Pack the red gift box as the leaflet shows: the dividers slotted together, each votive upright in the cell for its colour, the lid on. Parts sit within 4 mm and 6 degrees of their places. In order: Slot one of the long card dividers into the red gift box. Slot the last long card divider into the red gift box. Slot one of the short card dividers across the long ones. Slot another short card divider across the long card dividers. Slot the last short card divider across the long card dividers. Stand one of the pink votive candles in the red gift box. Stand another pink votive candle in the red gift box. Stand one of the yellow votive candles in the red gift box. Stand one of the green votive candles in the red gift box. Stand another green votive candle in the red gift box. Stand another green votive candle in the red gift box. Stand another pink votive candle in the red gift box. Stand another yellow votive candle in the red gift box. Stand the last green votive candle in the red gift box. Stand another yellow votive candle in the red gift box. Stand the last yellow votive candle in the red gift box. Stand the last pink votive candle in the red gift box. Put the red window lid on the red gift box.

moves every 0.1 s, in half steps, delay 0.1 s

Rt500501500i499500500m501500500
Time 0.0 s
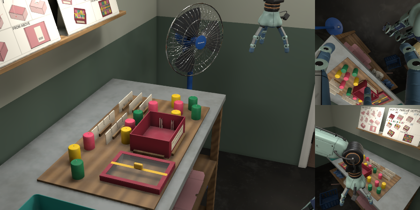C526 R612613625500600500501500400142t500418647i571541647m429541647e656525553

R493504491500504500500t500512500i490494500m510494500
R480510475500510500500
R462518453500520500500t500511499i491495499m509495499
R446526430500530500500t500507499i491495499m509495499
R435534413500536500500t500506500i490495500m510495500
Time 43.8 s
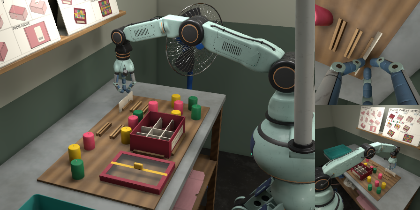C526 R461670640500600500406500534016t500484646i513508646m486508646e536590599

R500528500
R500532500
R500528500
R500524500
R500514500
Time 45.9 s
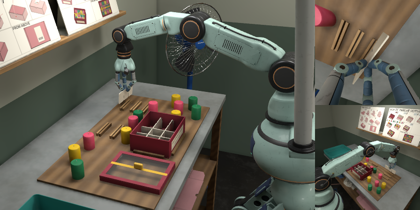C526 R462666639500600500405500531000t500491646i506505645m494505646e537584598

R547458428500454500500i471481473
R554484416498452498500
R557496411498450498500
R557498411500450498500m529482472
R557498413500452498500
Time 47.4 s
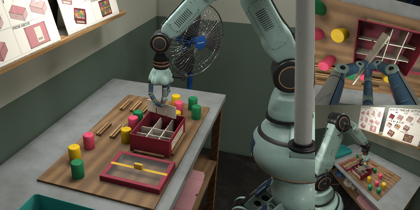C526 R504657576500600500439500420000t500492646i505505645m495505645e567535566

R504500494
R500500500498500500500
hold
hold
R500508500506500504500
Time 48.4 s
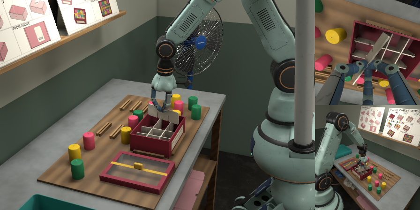C526 R504661574496600504447501415000t500492646i505505645m495505645e566535565

R502512500500466500500
R502510500500472502500
R500510500500484502500
R500510500500494500500
R500512500
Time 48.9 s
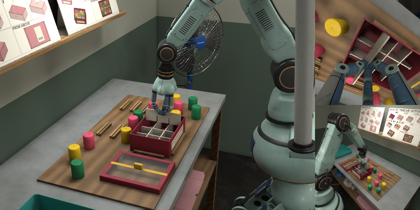C526 R505665574494600503468501405000t500492646i505505645m495505645e565536565

R500514500
R500520500
R500528500
R500532500
R500530500
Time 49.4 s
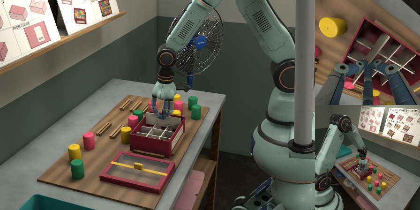C526 R505670574494600503468501405000t500492646i505505645m495505645e561539566

R500524500
R502518500
R502510500
R500504500
hold
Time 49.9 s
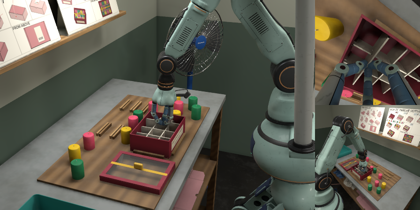C526 R505675574494600503468501405000t500492646i505505645m495505645e558541567

hold
Rt500520487i477485481m523485480
Rt500507497i492495495m509495495
Rt500499500i501500500m499500500
Rt500497500i503501500m497501500
Rt500497499i503501499m497501499
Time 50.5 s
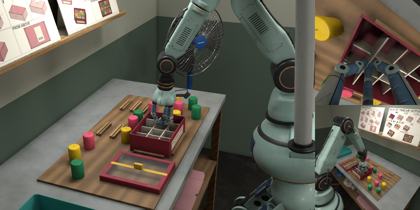C526 R505675574494600503468501405002t500490647i506506646m493506646e558541567

hold
Ri501501500m499501500
hold
R500498500i501500501m499501501
R500480500t500499501i502500501m498500501
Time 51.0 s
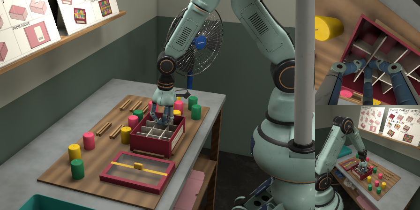C526 R505675574494600503468501405007t500488646i509507645m491507645e558541567

R498460506t500498501i503500501m497500501
R493448533498500498500i503500501
R485450565498500496500
R479468592498500496500
R476490604498500496500
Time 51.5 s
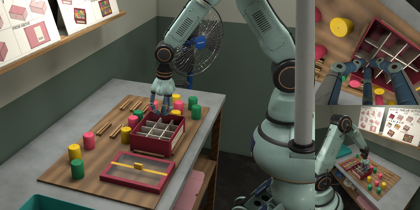C526 R502664584495600502468501405011t500486646i512507646m488507646e563538571

R474500608498500496500m499500500
R474504608500500496500
R478508602500500496500
R481514590
R485516569500500498500
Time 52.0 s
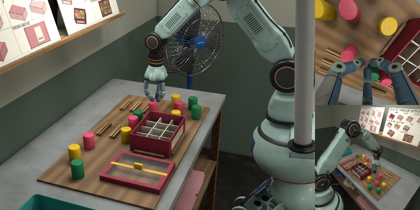C526 R496665612500600500468500405012t500486647i512507646m488507646e556547584

R490514547
R494510525
hold
R500500500
hold
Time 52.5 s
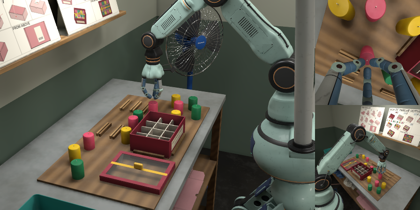C526 R494668621500600500468500405012t500486647i512507646m487507646e554551587

Rt500494500i506503500m495503500
R500508500t500482500i516509500m484509500
R498516502t500480500i518510500m483510500
R498522502
R498524502
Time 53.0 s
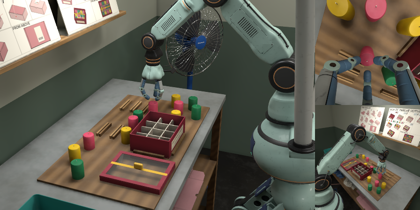C526 R494670621500600500468500405044t500469647i526515646m474515646e553552588

R500526500
R500524500
R500514500
R500504500
hold
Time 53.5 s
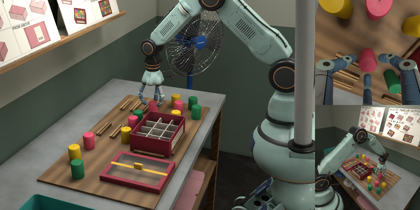C526 R494675621500600500468500405054t500465647i531517646m470517646e551555589

hold
Rt500505500i496498500m504498500
hold
Rt500505500
Rt500505500i496498500m504498500
Rt500505500i496498500m504498500
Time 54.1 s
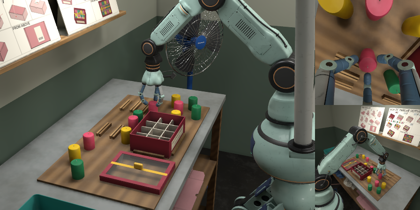C526 R494675621500600500468500405044t500471647i527515646m474515646e551555589

Rt500505500m504498500
Rt500502500i496498500m504498500
Rt500502499i498498499m503498499
R500502500t500507497i491495496m509495496
Rt500513495i486492493m515491493
R500490500t500514495i484491493m516490493
R500468500t500513495
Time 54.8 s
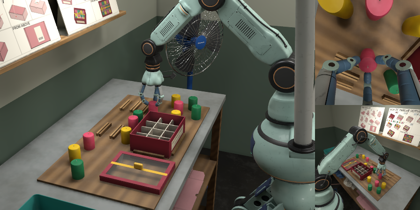C526 R494675621500600500468500405037t500475646i523513646m477513646e551555589

R500442494500494500500
R501418486500482500500
R501416468500468500500
R502430444500456500500
R502456422500448500500
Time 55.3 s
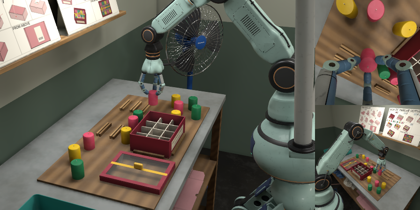C526 R494657616500600500485500401036t500475646i523513646m477513646e559544582

R503480407500444500500
R502496404498446498500
R503502407498450498500
R502504422498458500500
R501504440500470500500
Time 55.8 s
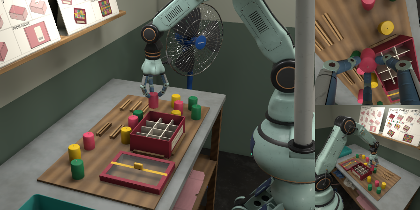C526 R495654592500600500533500406036t500475646i523513646m477513646e562539571

R501502462500484500500
R501500484498494500500
hold
hold
R500518502
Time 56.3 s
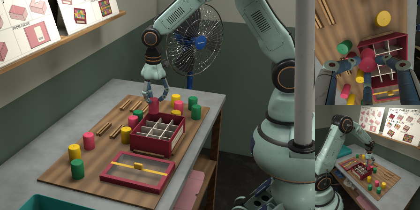C526 R495654585500600500543500410036t500475646i523513646m477513646e563538570

R498538500
R498550500
R500554500
R500548500
R500536500
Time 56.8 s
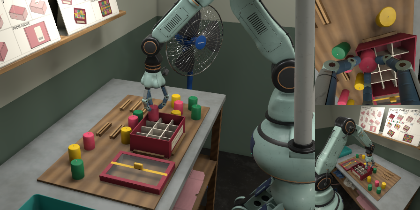C526 R495665585500600500543500410036t500475646i523513646m477513646e556543571

R502520500
R502506500
R500500500
hold
Rt500509497i489493496m512493495
Rt500503499i496498499m504498499
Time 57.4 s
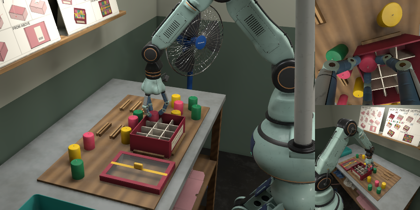C526 R495669585500600500543500410036t500475646i523513646m477513646e555544571

R500500500t500499500i501501500m499500500
Rt500497500i502501500m497501500
hold
hold
R500496500i499500500
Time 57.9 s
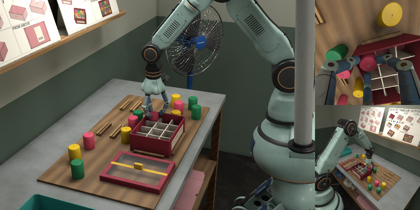C526 R495669585500600500543500410041t500473646i525515646m475515646e555544571

R500480500t500498500
R494464496t500498500
R466460481500508500500t500498500i501500500
R435468463500518500500
R416484452500522500500
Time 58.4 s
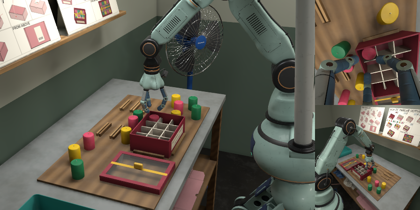C526 R490662582500600500539500408043t500470646i525515646m474515646e555544569

R410496447500522500500
R405500445500524500500
R405500445500524502500
R405500445500522502500
R405502445500522502500
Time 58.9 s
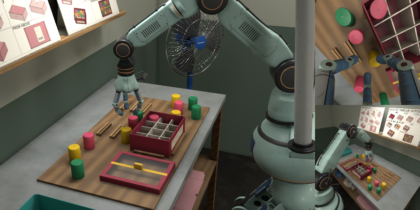C526 R466661567500600500518500402044t500470646i526515646m474515646e540558563

R405502445498524502500
R408504447498524502500
R414514451500522502500
R424528458500518502500
R443534468500512502500
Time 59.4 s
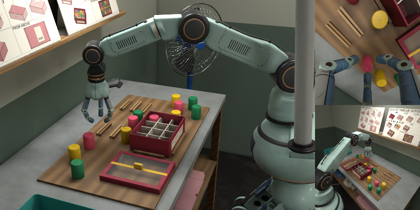C526 R442663553500600500497500400044t500470646i526515646m474515646e526586555

R465530483500506502500
R483516493
R494506498
hold
hold
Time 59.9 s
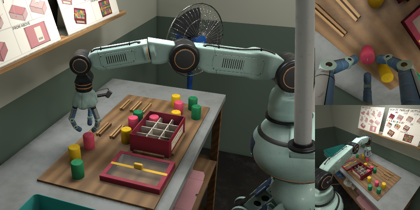C526 R435668549499600500493500400044t500470646i526515646m474515646e522600553

R500516502t500495500i504503500m495503500
R500532502
R500536502500502500500
R500530502
R500518500
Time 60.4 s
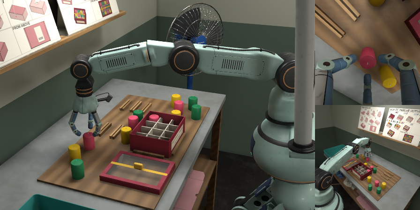C526 R435674550499600500492500400053t500465646i529517646m470517646e522601554

hold
hold
hold
Rt500504500i497498500m504498500
hold
Rt500504500i497498500
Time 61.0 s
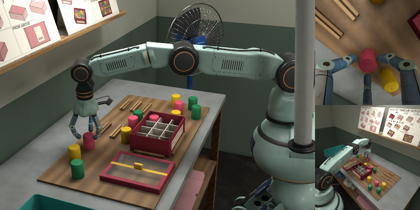C526 R435675550499600500492500400049t500468646i528516646m472516646e522602553

Rt500504500i497498500m504498500
Rt500504500i497498500m504498500
Rt500504500i497498500
Rt500504500i497498500m504498500
Rt500504500i497498500m499500500
Rt500501499i498499499m502499499
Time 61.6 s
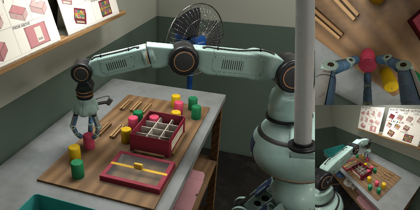C526 R435675550499600500492500400039t500473646i524514646m475514646e522602553

Rt500506498i492495497m509495497
Rt500510496i486492494m515491494
Rt500509497i488493495m513493495
R500490500t500509497i488493495m512493495
R500470500t500510496m513493495
R506446500
R516424501i487493494m513492494
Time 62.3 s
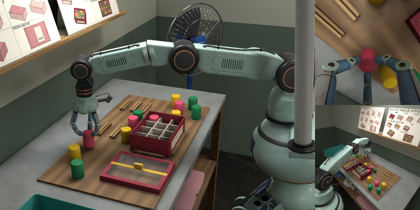C526 R436669550499600500492500400037t500474646i523513646m477514646e523597554

R536418501t500511496i486493494m514491494
R562430499i485492493m515490493
R584450497m515491493
R598474498
R604492500
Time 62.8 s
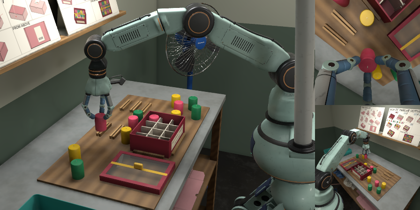C526 R453654550498600500492500400036t500474646i523513646m477513646e536563555

R604498500
R598502500
R590504499
R576504498
R556504500
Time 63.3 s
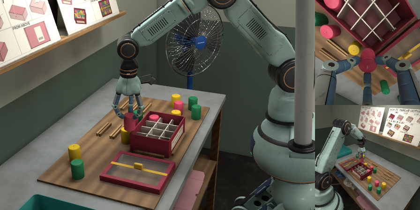C526 R478654550498600500492500400036t500474646i523513646m477513646e552545556

R534504501
R516502501
hold
hold
hold
R500516500
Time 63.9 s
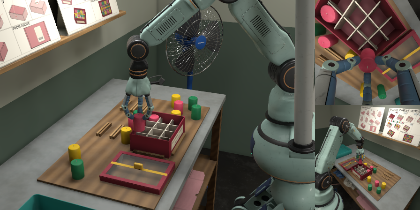C526 R483655550499600500492500400036t500474646i523513646m477513646e555543556

R500534500
R500548500
R500554500
R500548500
R500536500
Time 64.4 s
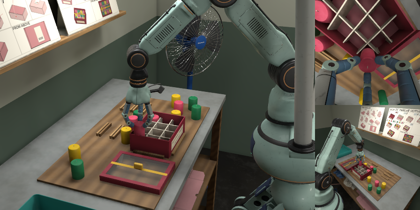C526 R483666550500600500492500400036t500474646i523513646m477513646e549548556

R500518500
hold
hold
Rt500509497i489494496m512493495
R500500500t500503499i496498499m504498499
Rt500499500i501501500m499501500
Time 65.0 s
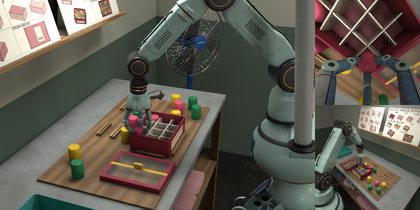C526 R483669550499600500492500400036t500474646i523513646m477513646e548549556

Rt500498500i502501500m498501500
Rt500498500
hold
R500496500t500499500
R500480500t500499500m499501500
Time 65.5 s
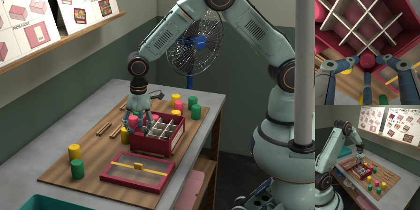C526 R483669550499600500492500400041t500472646i525514646m475514646e548549556

R502464506t500498500i501501500
R512452527
R522450552
R534468576
R539488591
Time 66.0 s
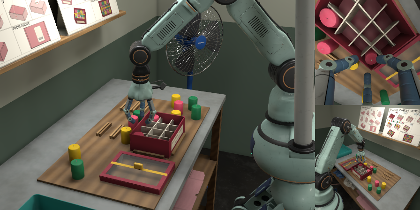C526 R486658558499600500492500400044t500470646i526515646m474515646e556542561

R542500595
R542502595
R542500597
R542500597
R542500597
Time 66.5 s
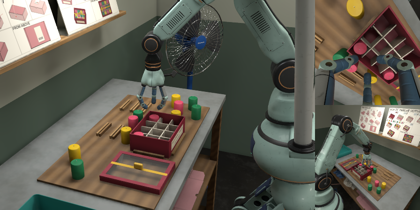C526 R497658584499600500492500400044t500470646i526515646m474515646e563538570

R542500597
R542500595
R542500597500500498500
R540500595
R540500595
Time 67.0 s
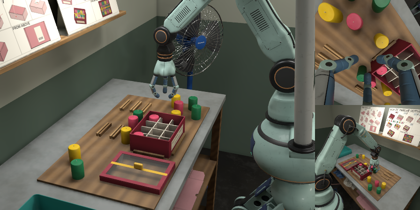C526 R508658610499600499492499400044t500470646i526515646m474515646e567538580

R542502595
R541506593
R537522583
R527538568
R517544543
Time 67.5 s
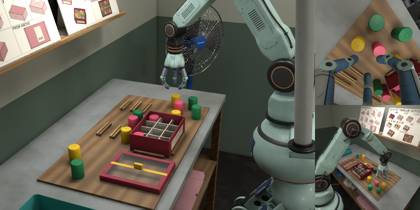C526 R519661635500600499492499400044t500470646i526515646m474515646e567542592

R510536523
R503520510
R502508502
hold
hold
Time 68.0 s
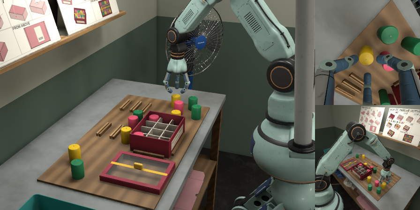C526 R521668639500600500492500400044t500470646i526515646m474515646e566545595

R496514502t500495500i505502500m496502500
R496530506
R496534506
R498530502
R500518500
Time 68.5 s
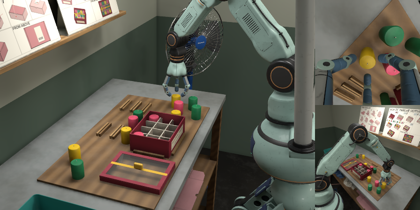C526 R520674640500600500492500400053t500465646i530517646m470517646e563549598

hold
hold
Rt500504500i496498500m504498500
hold
Rt500504500
Rt500504500i497498500m504498500
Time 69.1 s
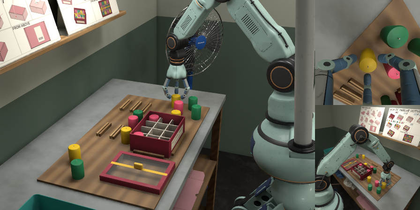C526 R520675640500600500492500400047t500468646i528516646m473516646e563549598

Rt500504500i497498500m504498500
Rt500504500i497498500
Rt500504500i497498500m504498500
Rt500504500i499500500m499500500
Rt500501499i498499499m502498499
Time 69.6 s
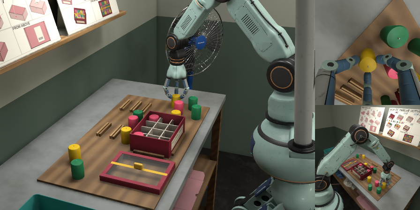C526 R520675640500600500492500400039t500473646i525514646m476514647e563549598

Rt500506498i492496497m509495496
Rt500510496i486492494m516491493
Rt500509497i488493496m513493495
R500496500t500510496i487493495m514492494
R500480498t500508497i490495496m511494496
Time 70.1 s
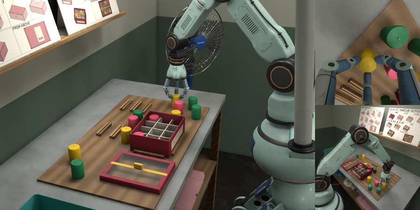C526 R520675640500600500492500400037t500474646i524513646m477513646e563549598

R500458496
R495434488500498500500
R490418477500496500500i489494496m512493495
R478424454500494500500t500509497i487493495m514492495
R468442430500490500500t500511496i485492494m515491493
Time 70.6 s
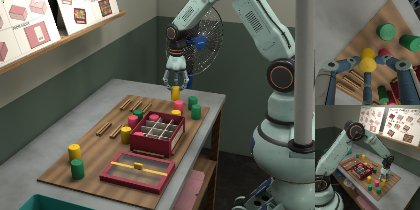C526 R519660636499600500494500400037t500474646i524513646m477513646e569540589

R461468415500488498500m516491493
R458486405498490498500
R456496403498490500500
R456498403500488500500
R456500401500488500500
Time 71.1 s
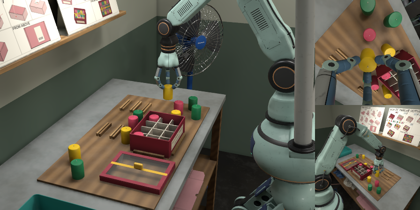C526 R509653614500600500503500400036t500474646i523513646m477513646e568537580

R456500401498490500500
R456500405498490502500
R459502407498488502500
R463502415498490500500
R466504422498492500500
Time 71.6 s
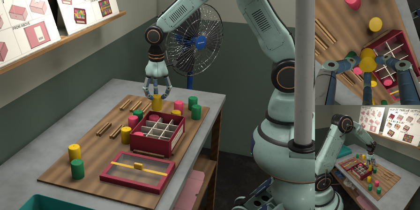C526 R496654585500600501515501401036t500474646i523513646m477513646e563538569

R473504440498494500500
R480502455
R488500477
hold
hold
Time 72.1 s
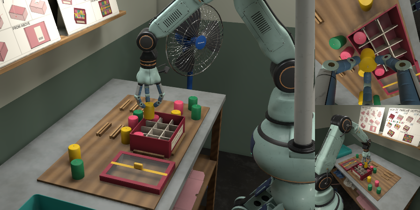C526 R491654573500600500518500402036t500474646i523513646m477513646e560539565

hold
R500514500
R500530500
R500542500
R500546500
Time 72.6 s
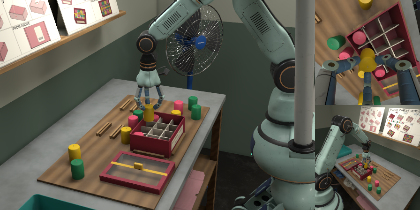C526 R491659573500600500518500402036t500474646i523513646m477513646e557541566

R502550500
R502548500
R500540500
R500528500
R502514500
